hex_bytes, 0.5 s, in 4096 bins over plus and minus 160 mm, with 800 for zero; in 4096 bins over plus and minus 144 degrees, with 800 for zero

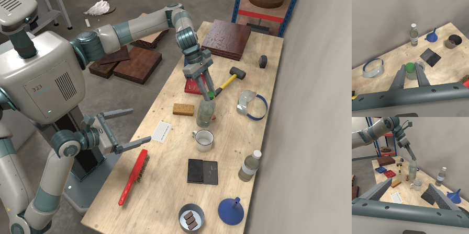R -139 712 510, 75 38 55, 54 13 -83, 128. L 147 738 685, 41 85 -35, -66 1 -75, 32. Camera 1056, 0 79 61, 100 0 0

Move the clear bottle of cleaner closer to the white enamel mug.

4BB77BC847727A87FC00060ECAC86E75E8278F6CE2
